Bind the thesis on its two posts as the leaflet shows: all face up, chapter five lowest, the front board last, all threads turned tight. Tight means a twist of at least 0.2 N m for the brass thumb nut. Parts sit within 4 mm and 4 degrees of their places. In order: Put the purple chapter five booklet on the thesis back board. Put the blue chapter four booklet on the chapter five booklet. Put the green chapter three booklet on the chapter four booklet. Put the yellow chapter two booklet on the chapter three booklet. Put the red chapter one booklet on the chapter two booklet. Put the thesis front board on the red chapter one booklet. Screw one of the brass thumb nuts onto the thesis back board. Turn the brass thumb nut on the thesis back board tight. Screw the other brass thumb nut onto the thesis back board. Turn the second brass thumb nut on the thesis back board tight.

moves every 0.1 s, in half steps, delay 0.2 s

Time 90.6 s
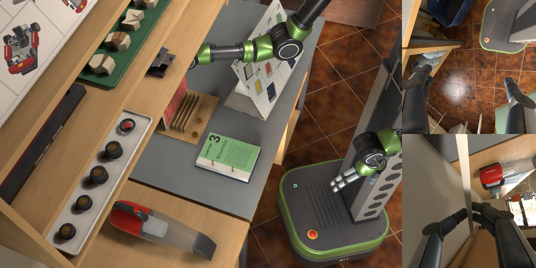C557 R428805480450545426577485438001t500491644i512509646m488510646e555778522 L604841417473596494594528521126t500575645i512426647m488426647e684759434

R618540471451520462500
R629542477454520459500
R633544481456522459500
R636544483458522457500
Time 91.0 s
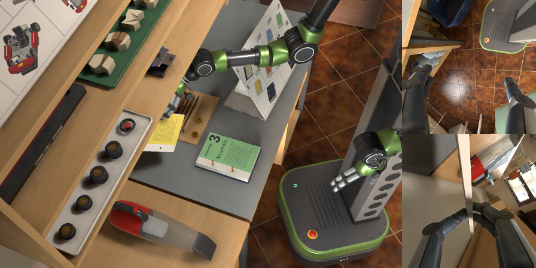C557 R446811474449534421563452439001t500492644i512510646m488510646e571784524 L604841417473596494594528521126t500575645i512426647m488426647e684760434

R638546484459524458500
R638548487459526458500t500525485i500476487m500476487
R638550487462528458500
R635552490462530458500
